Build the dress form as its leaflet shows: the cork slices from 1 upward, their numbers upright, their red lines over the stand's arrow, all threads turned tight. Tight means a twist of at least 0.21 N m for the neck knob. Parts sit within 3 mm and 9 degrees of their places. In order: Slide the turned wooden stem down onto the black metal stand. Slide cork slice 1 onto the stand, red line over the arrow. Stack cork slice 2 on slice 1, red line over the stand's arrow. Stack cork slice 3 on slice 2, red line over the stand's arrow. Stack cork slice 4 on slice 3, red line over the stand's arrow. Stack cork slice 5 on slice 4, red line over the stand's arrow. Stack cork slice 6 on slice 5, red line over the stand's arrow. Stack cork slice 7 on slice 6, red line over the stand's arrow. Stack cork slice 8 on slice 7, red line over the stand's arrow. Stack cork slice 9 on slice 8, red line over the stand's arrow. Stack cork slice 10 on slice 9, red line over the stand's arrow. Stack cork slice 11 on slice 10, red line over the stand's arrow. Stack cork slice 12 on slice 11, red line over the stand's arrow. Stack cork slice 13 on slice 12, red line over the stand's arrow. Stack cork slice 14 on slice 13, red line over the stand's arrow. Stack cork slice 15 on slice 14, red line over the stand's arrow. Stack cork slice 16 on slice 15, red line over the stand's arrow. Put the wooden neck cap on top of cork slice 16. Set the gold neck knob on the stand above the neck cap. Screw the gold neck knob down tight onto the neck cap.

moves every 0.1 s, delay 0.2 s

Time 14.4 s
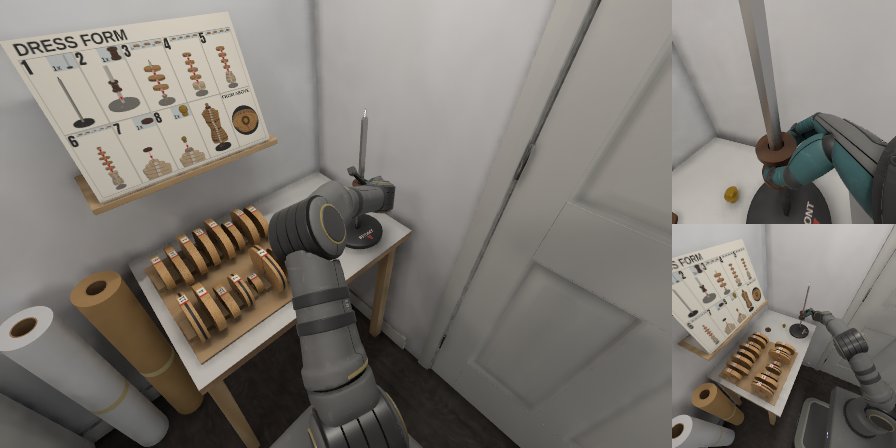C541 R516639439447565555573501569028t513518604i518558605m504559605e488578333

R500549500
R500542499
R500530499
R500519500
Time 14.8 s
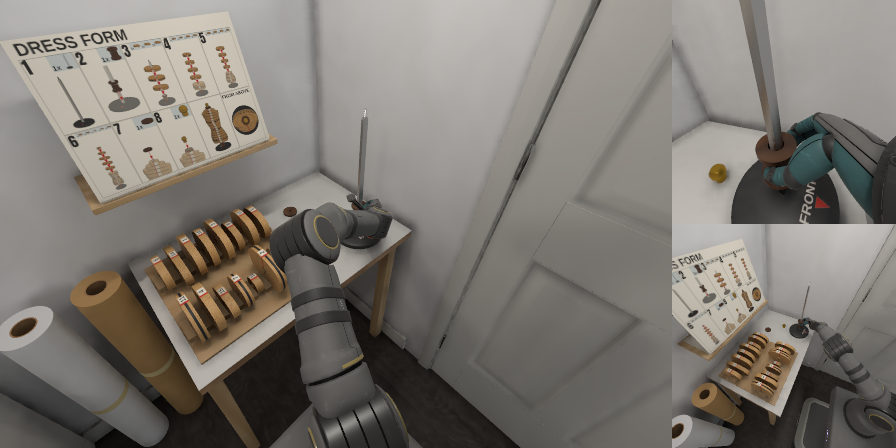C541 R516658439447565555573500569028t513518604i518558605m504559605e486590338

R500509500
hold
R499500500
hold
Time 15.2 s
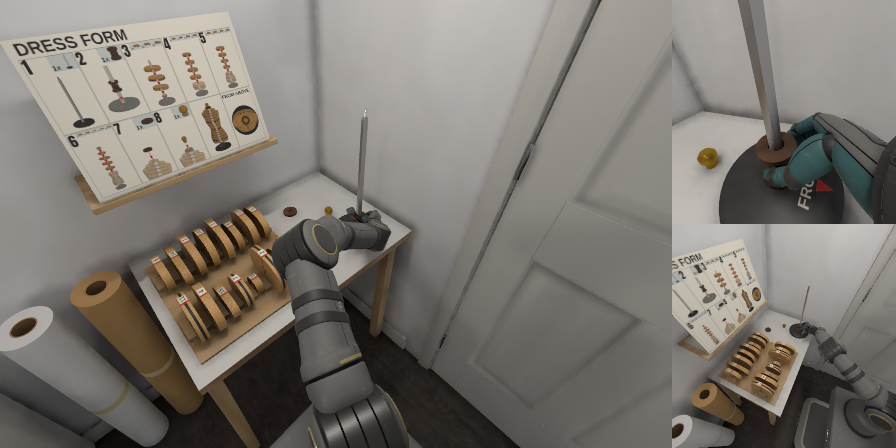C541 R516665439447565555573500569028t513518604i518558605m504559605e486594339

hold
Rt501508499i499495499m500497499
Rt500499500i500499500m500499500
Ri500501500m500501500
Rt500499500i500502500m500502500
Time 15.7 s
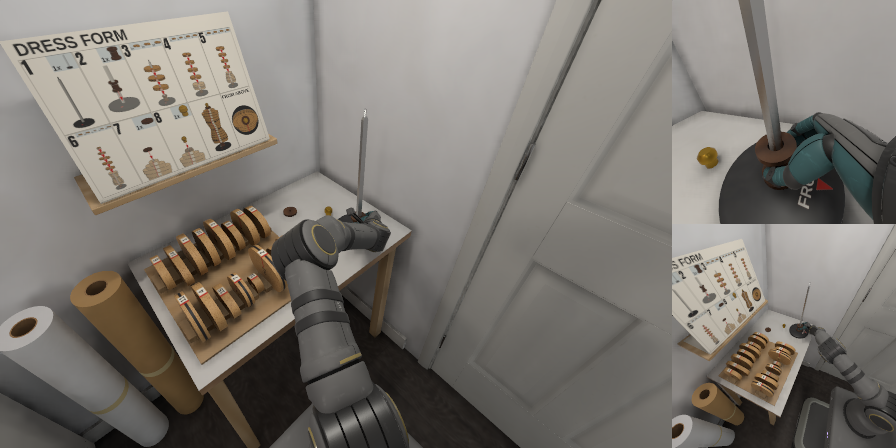C541 R516665439447565555573500569029t513517605i518558605m504559605e486594339

Rt500499500i500503500m500503500
Rt500498500i500503500m500503500
Rt500493500i500509500m500508500
Rt500491500i500512500m500511500
hold
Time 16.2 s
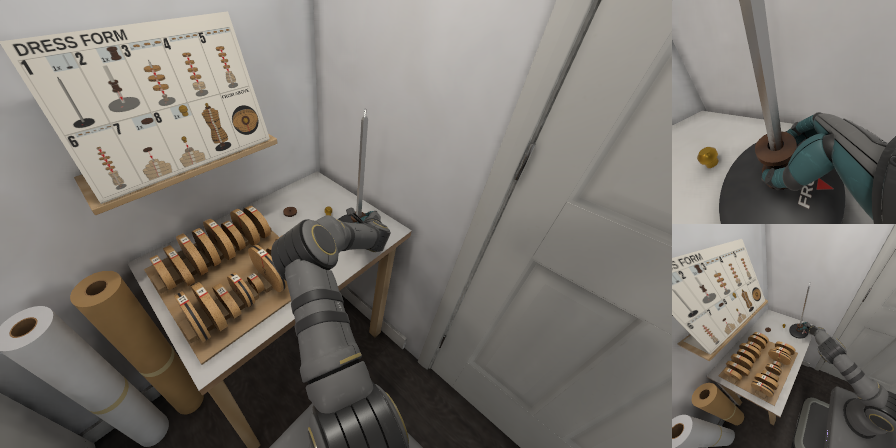C541 R516665439447565555573500569038t513513605i518563606m504564605e486594339

hold
Ri500501500
hold
hold
R501499499
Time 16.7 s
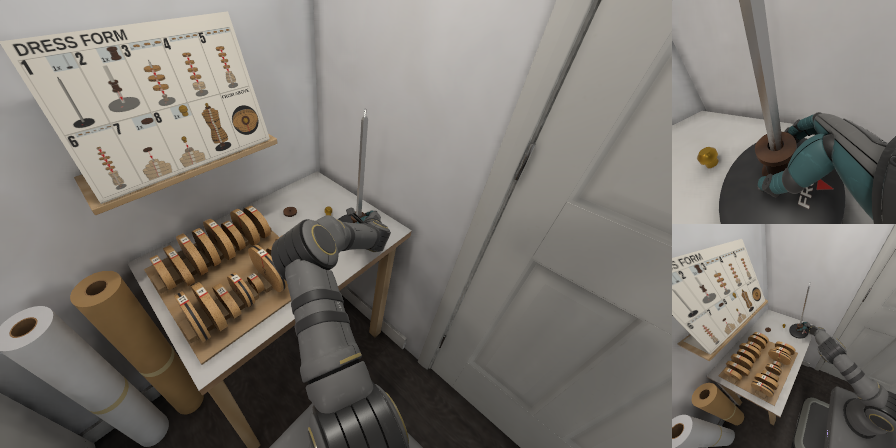C541 R516665439447565555573500569054t513506605i518572606m504573605e486594339

R502499498
R503499497m499500500
R505497495
R507494492
R511490488
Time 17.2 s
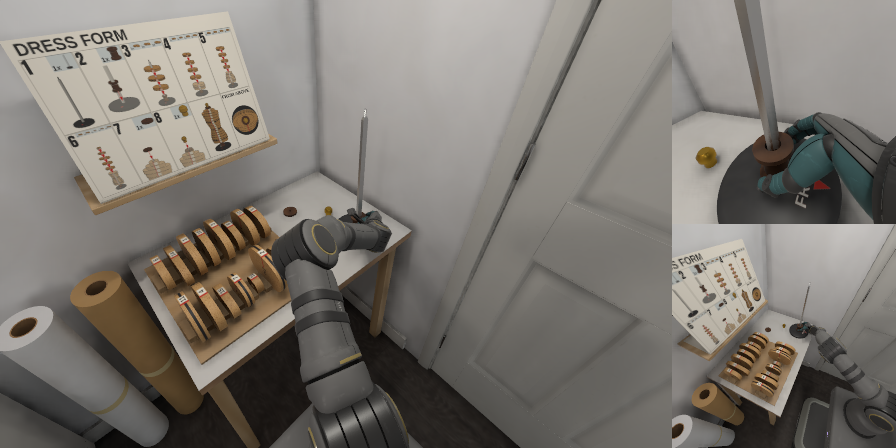C541 R517665438447565555573500569054t513506605i518572606m503573605e486593339

R514485484
R517480482
R517478481
R515480484
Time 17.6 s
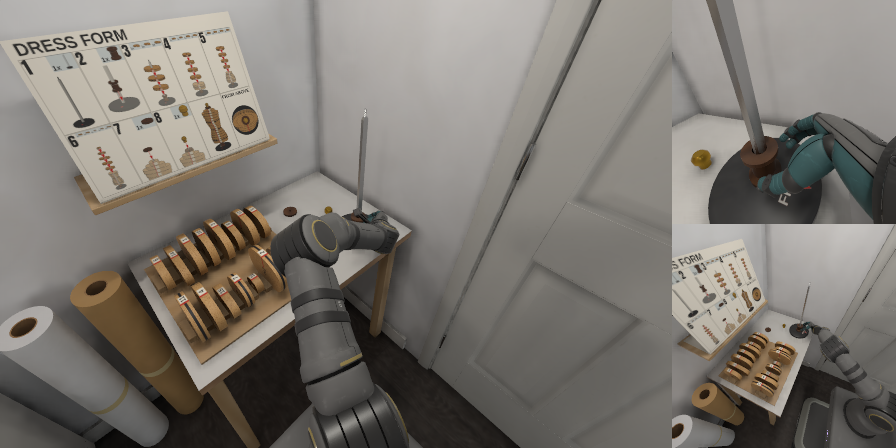C541 R522660432447565555573500569054t513506605i518572606m503573605e487588337

R511485488
R507492493
hold
R501499499
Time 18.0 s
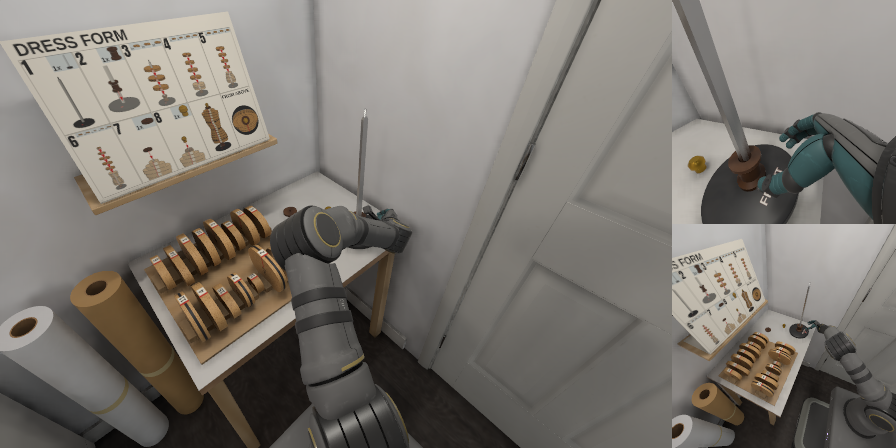C541 R526654428447565555573500569054t513506605i518572606m503573605e488583335

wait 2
Ri500501500m500499500
Rt500496500i499505500m500491498
Rt500490500i497511500m501472483
Rt500486499i496513499m502467467
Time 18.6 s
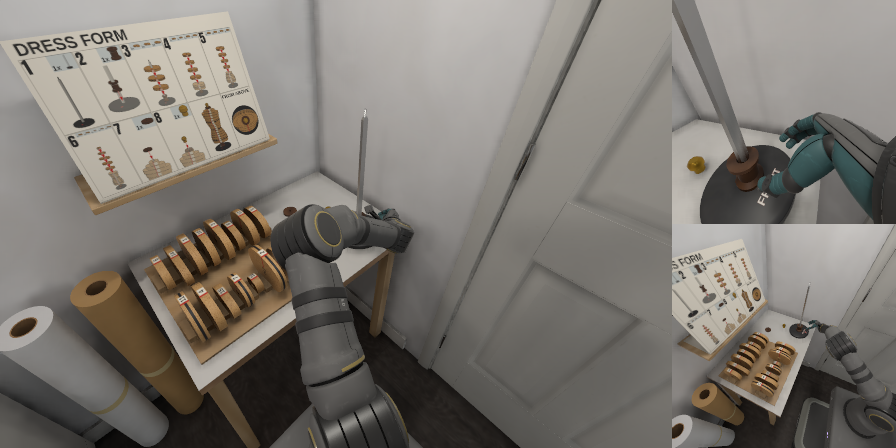C541 R526654427447565555573500569054t513505605i518574606m503570605e488583335

Rt500488498i496511498m502477465
Rm501491478
hold
Rm500499495
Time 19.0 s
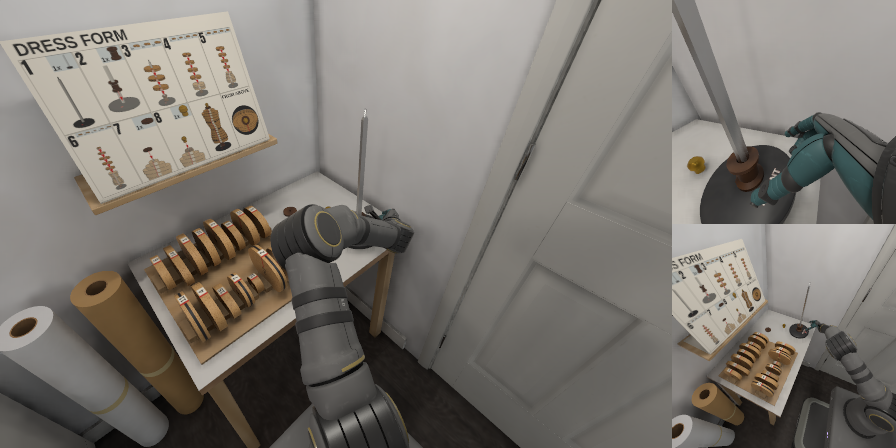C541 R526654427447565555573500569060t513490603i513589604m505537567e488583335

Rm500500496
hold
hold
hold
hold
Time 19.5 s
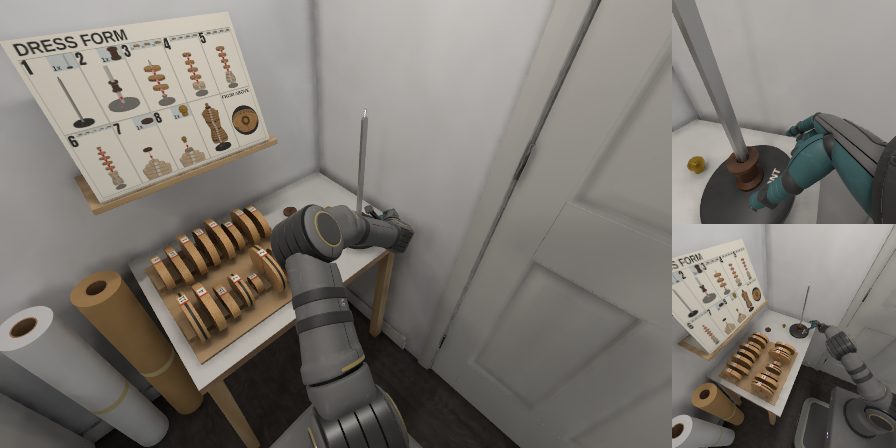C541 R526654427447565555573500569061t513490603i513589604m505536563e488583335

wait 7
R494498499498499500500t500509502i500498501
R486497497497498501500t500514502i500492502
R471493494493495502500t500516501i500489501
R458491491490493503500t500512500i500489501
R444488488486490504500t500511500i500489500e489475479
R436486485484489504500t500509500i500489500e488476477
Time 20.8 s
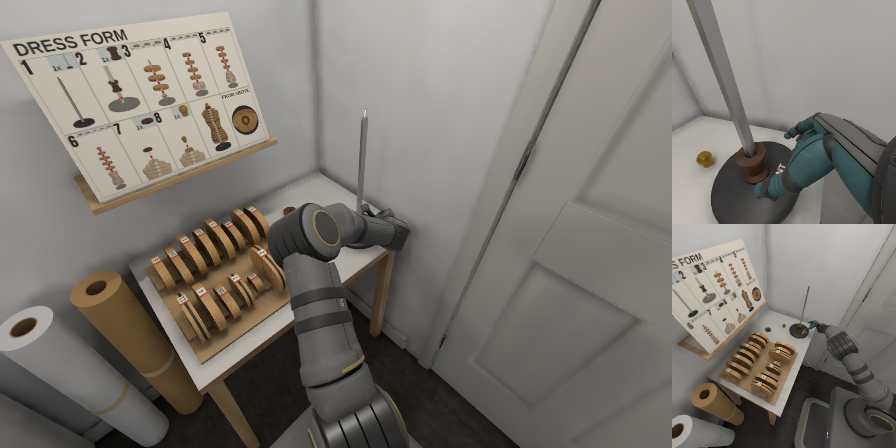C541 R520653426444567550570505571041t513504605i513579606m505536563e486578332

R431485485483488504500t500508500i500490500e487479477
R430485484483488505500t500504500i500489500e486485480
R430486485483488505500i500495500e484492483
R430486485483488505500t500502500i500495500e482498486
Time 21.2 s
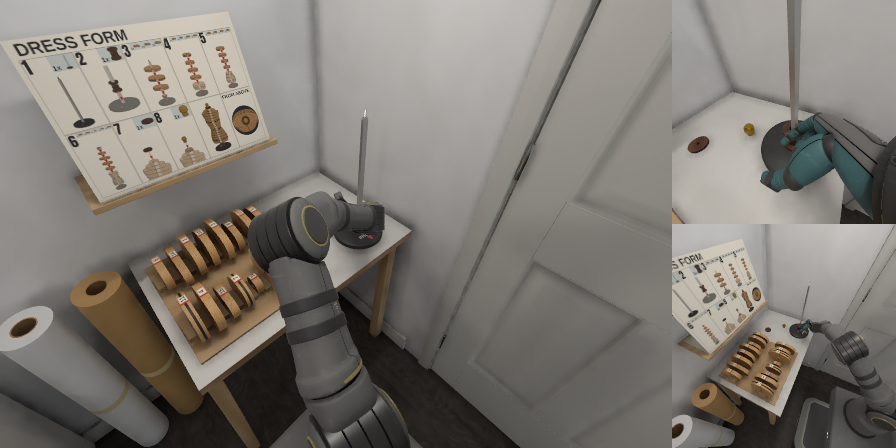C541 R496648420436571528559523577024t513515605i513566606m505536563e482570324

R429487484484489504500t500504500e481501488
R429488484486491503500t500501499i500496499e480502488
R429489483491494501500t500507499i501491498m500500499e477501483
R429491483497498499500t500501500i500498500m500501500
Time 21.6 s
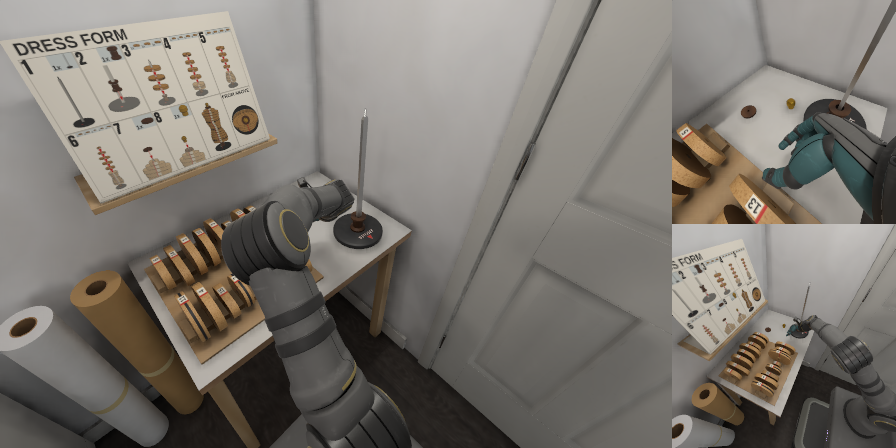C541 R471643413429571504546542578018t513518605i513560606m505536563e475569318

R428493483503503496500t500506499i500495499m500500499
R426496482509507494500t499499501i499504501m500500501
R426498482514511491500
R426500481518514490500e446538446
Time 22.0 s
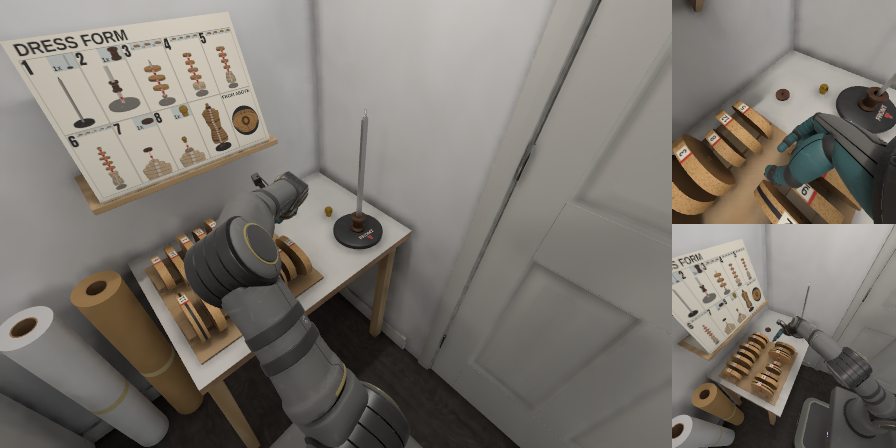C541 R445640407431573501547543577011t513522604i513555605m505537562e464570308

R426500481520515489500t500499500
R425500481521515489500
R433503485519513490500
R446510490516511492500
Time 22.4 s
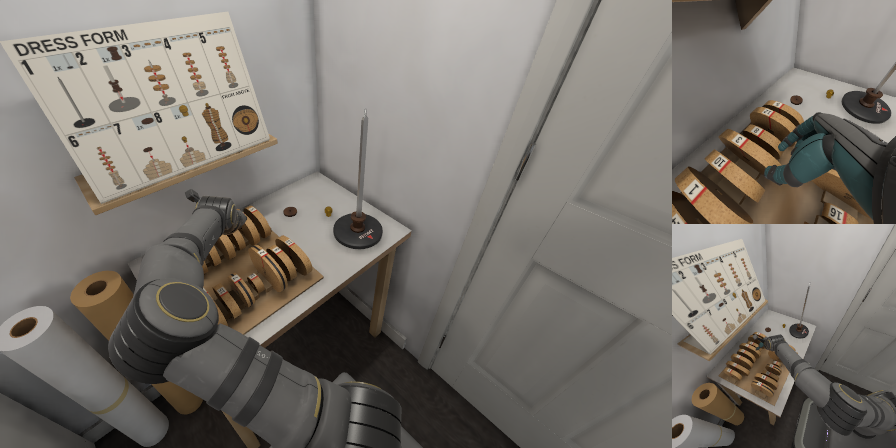C541 R418640400444578528563519575016t512520605i513559606m505536563e446588289

R467516497
R483517502504503499500
R495511504501501500500
hold
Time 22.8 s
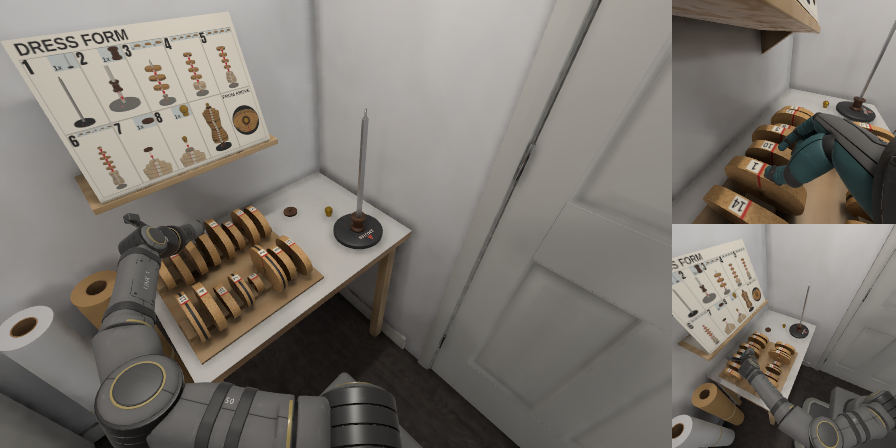C541 R401644397455576547573500569016t512519605i513559606m505536563e441607287

hold
hold
hold
hold
hold
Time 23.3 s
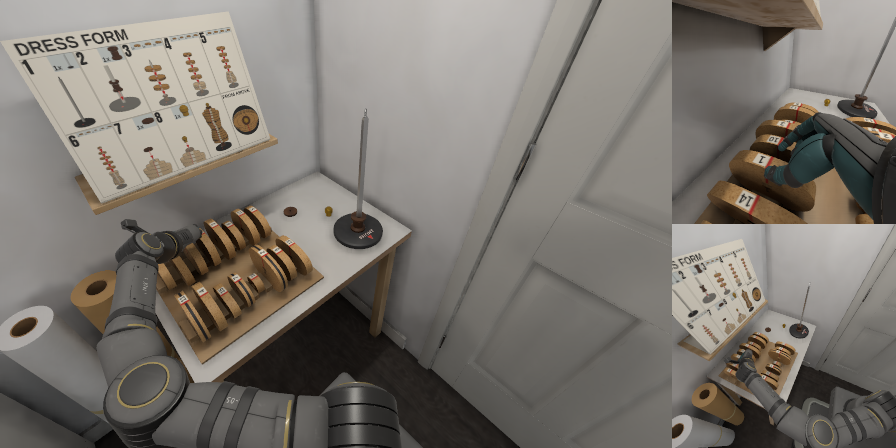C541 R400646398455575548573500568016t512519605i513559606m505536563e441608288

R501499501
hold
hold
R501500501
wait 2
R500503502
R500506504
R498512506
R497516507t500504500i500496500
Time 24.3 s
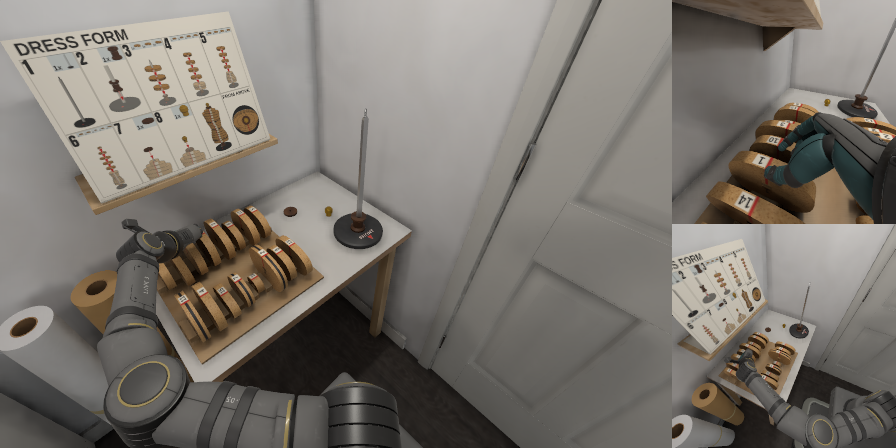C541 R400646399455575548573500568016t512519605i513559606m505536563e441608289

R496515506t500506500i500494500
R497511504t500506500i500494500
R499506502t500505500i500493500
Rt500501499i500497499
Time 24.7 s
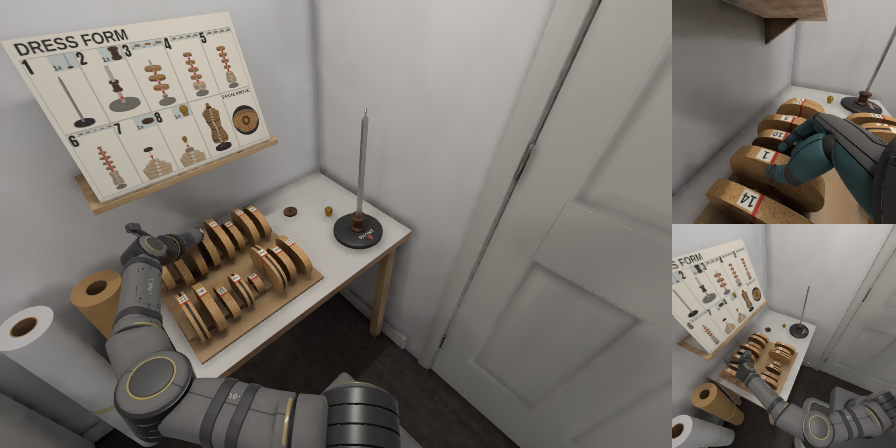C541 R399652401455576548573500568010t513523605i513555606m505536563e442611292

Rt500506498i501493498m500500499
Rt501512496i502489496m500500497
Rt501515495i502487495
R500498501m500500497
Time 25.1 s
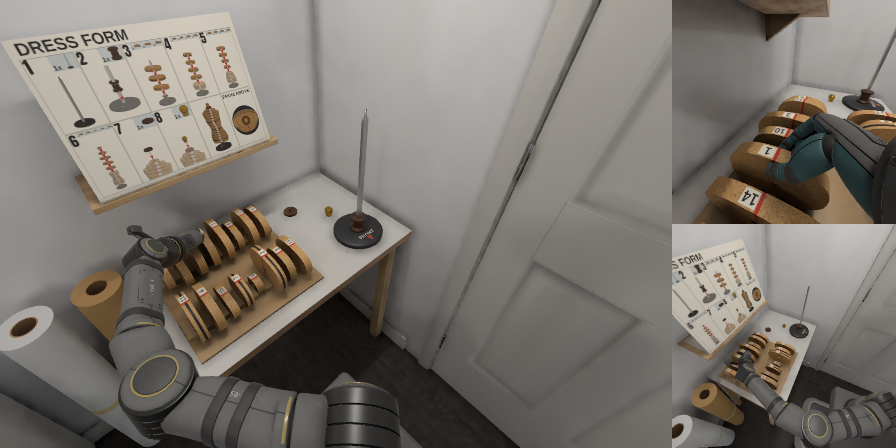C541 R398653401455575548573500568008t513524604i513553606m505537562e442612292

R501489500500500501500t501514496i502487496m500500497
R503477498500501502500
R511460491500504505500m500500497
R519448484501507509500e499471471
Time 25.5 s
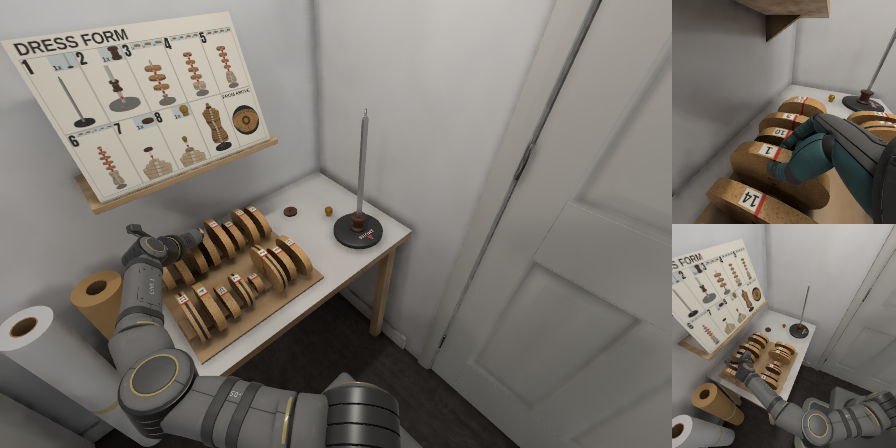C541 R399649401454575548573501568007t513525604i513553605m505537558e442610291

R527440479501509512500e501467464
R531439479501510514500i502486495m500500498e504467466
R537442485501511515500e507467472
R541447491501513517500e509469479
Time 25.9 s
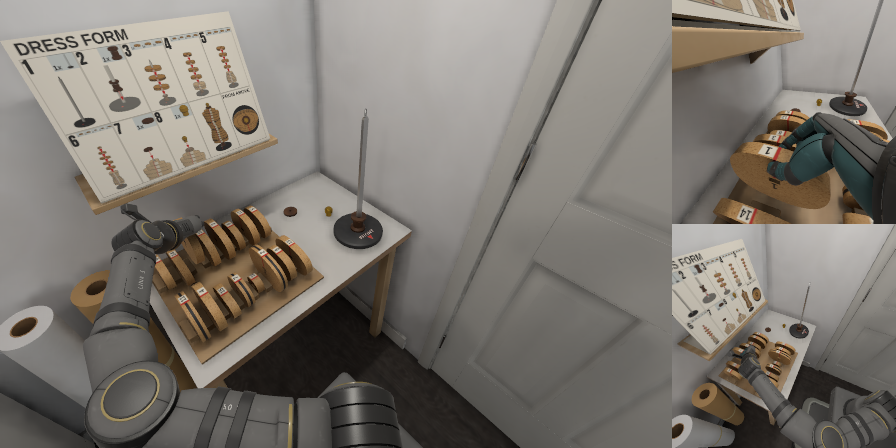C541 R407629394450568553579510561007t512525604i513553606m505537556e442598280

R547452499501514519500m500500498e510471487
R552456505501515521500
R558462513501516522500
R561465517501517523500
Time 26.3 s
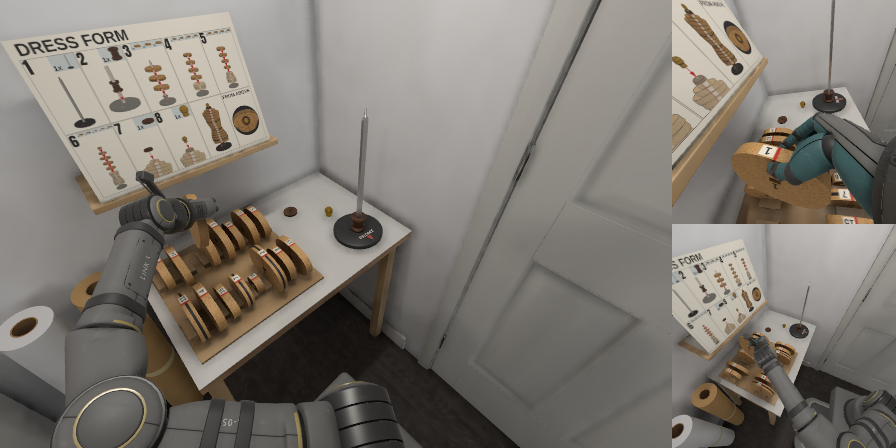C541 R422611393445555563583529548007t512525604i513552605m505537554e446587274

R563468521501518523500
R563468521501518524500
R563469522501518524500
R563468521501518524500
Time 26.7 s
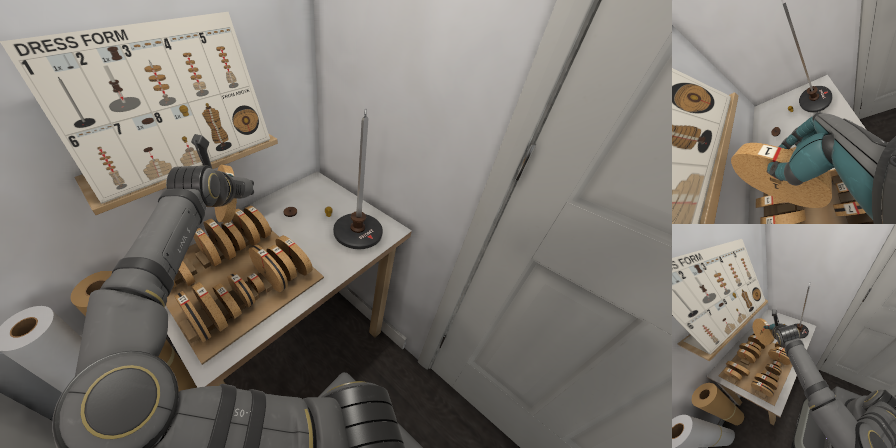C541 R447596401447536577578556528007t512525604i513552605m505537553e451577278

R563468521502518523500e516481524
R562468521502517523500e518483526
R561468522502517524500e520483529
R561468522502517524500e523483531
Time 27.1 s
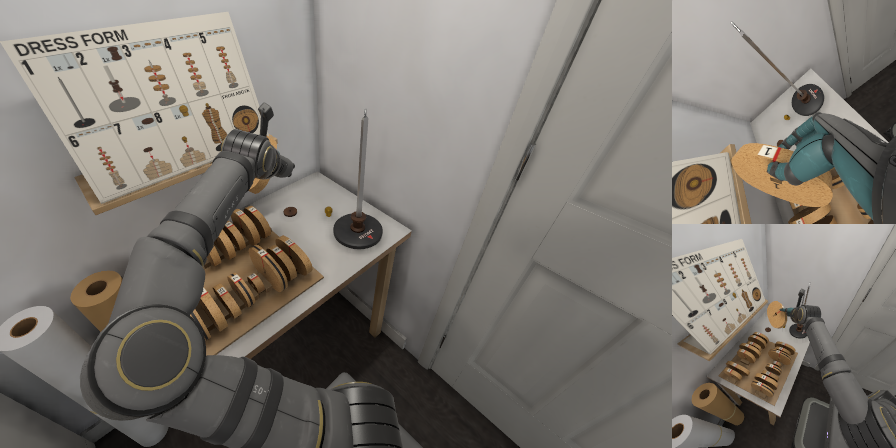C541 R468586408455522587565574515007t512525604i513552605m505537553e457569286

R561468522502517524500e525485532
R561468521502517524500
R561468521502517524500
R561470522501518524500
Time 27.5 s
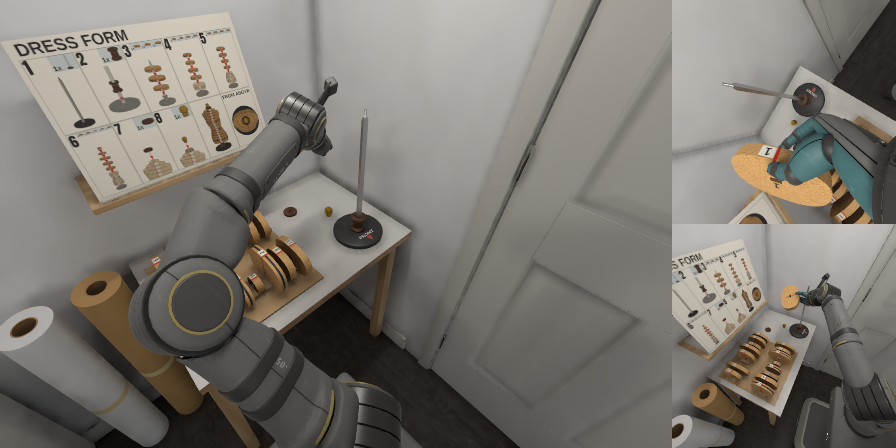C541 R490574417470509595542591505007t512525604i513552605m505537553e466564298

R560481525501518523500
R556494527502517523500t503514496m500501499
R546507524502514519500
R533513520502510515500
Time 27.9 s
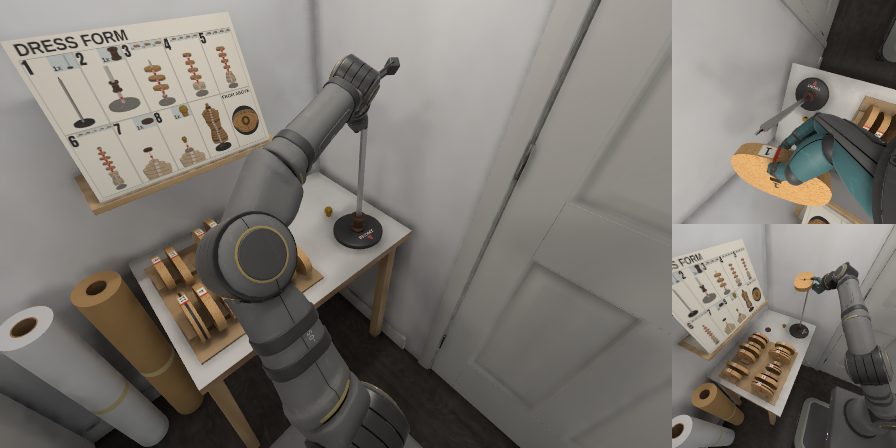C541 R513566426491502600514599500007t512525604i513552605m505537553e478562312

R518511512501506508500
hold
hold
R499500500500500500500
